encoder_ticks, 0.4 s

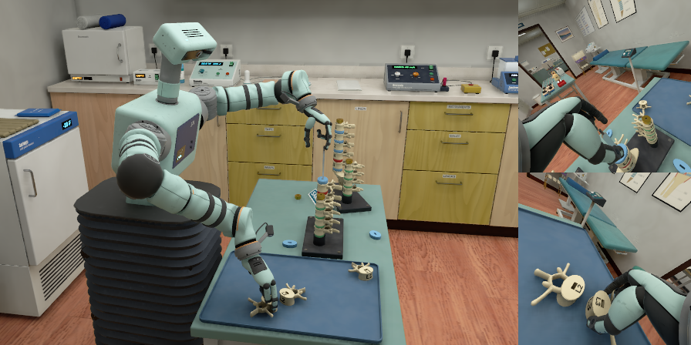R joints 80 89 -101 123 58 -80 157, 466 -396 24, 13 8 -99, 57 -82 1, 23, tips 12 15 104, 13 64 105, 6 37 58. L joints 94 52 -54 110 97 -90 101, 525 18 286, -6 -32 -95, -98 20 0, 28, tips 13 -12 104, 13 -67 106, 5 -37 59. Torso joints 180. Base. Camera 665 -1331 724, -21 91 -36, 97 22 -1
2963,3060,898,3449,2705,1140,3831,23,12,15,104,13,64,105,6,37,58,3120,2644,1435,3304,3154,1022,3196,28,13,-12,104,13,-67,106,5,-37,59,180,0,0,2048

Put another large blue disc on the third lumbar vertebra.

3009,3066,923,3487,2766,1104,3775,8,14,33,100,15,46,101,6,37,55,3099,2548,1427,3300,3170,1044,2909,28,13,-12,104,13,-67,106,5,-36,63,180,0,0,2048
